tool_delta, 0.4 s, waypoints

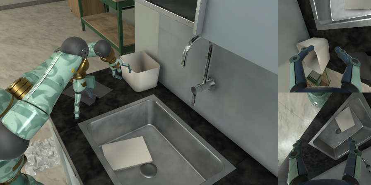R -158 445 539, 0 100 0, 22 0 97, 83, tips 0 -50 96, 0 49 97. L -63 573 899, 46 85 25, -83 51 -24, 39, tips 0 25 96, 0 -25 97. Camera 912, 0 60 80, 100 0 0

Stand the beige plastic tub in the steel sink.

R500500500500500500500 L355485538510498479501t500500500i500500500
